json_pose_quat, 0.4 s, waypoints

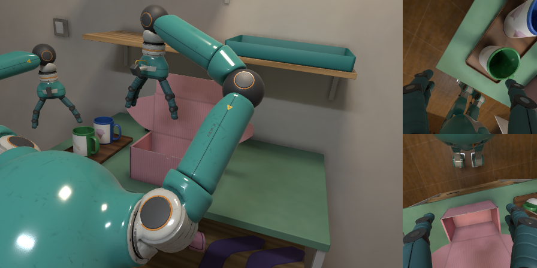R 372 3 303, 0 0 -100, 0 100 0, 126, tips 0 -75 146, 12 74 147, -12 74 147. L 400 431 145, 4 -10 -99, 66 -74 10, 126, tips 0 75 145, 12 -74 147, -12 -74 147. Base. Camera -338 -497 595, 83 40 -38, 46 -88 9
{"right": {"position": [0.372, 0.003, 0.303], "rotation": [0.000, 0.000, 1.000, 0.000], "gripper": 0.126, "thumb": [0.000, -0.075, 0.146], "index": [0.012, 0.074, 0.147], "middle": [-0.012, 0.074, 0.147]}, "left": {"position": [0.400, 0.431, 0.145], "rotation": [0.056, 0.933, 0.356, 0.000], "gripper": 0.126, "thumb": [0.000, 0.075, 0.145], "index": [0.012, -0.074, 0.147], "middle": [-0.012, -0.074, 0.147]}, "base": [0.000, 0.000, 0.000]}

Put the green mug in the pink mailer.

{"left": {"position": [0.444, 0.405, 0.149], "rotation": [0.020, 0.841, 0.541, 0.017]}}
